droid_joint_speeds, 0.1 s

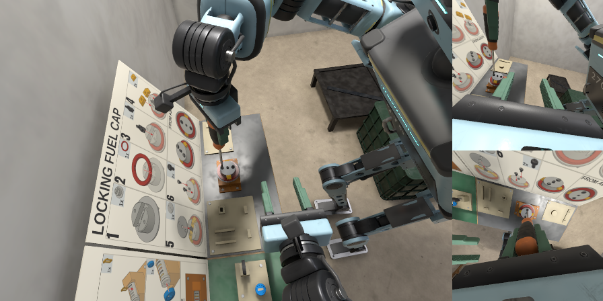R joints 149 5 -96 63 -66 98 31, 571 -7 207, 0 0 -100, 46 -89 0, 29. L joints 82 54 -36 118 -54 57 -45, 460 117 171, -1 -97 -25, -100 1 1, 54. Torso joints 290. Base. Camera 558 311 649, 0 -53 -85, -99 11 -7

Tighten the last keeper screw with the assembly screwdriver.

[-0.05, 0.02, 0.09, 0.02, -0.08, 0.05, -0.76, 1.00, 0.00, 0.00, 0.00, 0.00, 0.00, 0.00, 0.00, 0.51, 0.000, 0.000, 0.000, 0.00]
